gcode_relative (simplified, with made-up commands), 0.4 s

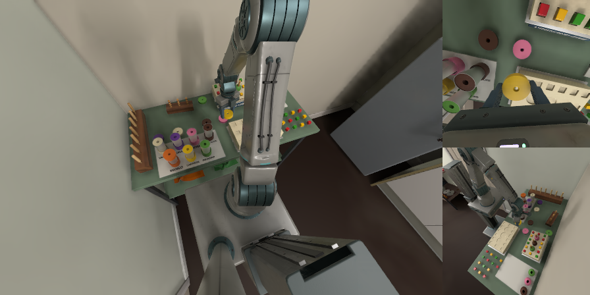R 477 -91 130, -7 0 -100, 29 -96 -2, 56. Base. Camera -15 127 733, 45 -17 -88, -35 -94 0

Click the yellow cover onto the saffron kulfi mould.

G91 G1 X-28.3 Y92.2 Z8.5 A0.3 B1.3 C7.7 S46.6
